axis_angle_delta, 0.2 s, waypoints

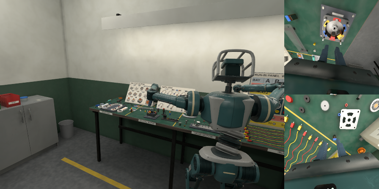R 450 -211 156, 1 0 -100, 80 60 1, 30. L 494 578 129, 11 24 -97, -96 29 -3, 22. Base. Camera -1031 352 611, 95 19 -23, 20 -98 2

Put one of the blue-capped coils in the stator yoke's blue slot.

right position: 2.2 -0.6 -3.0; rotation: 0.00 0.00 -1.00 9.0
left position: 0.0 0.0 0.0; rotation: 0.48 0.63 0.60 0.8
base: 0.0 0.0 0.0
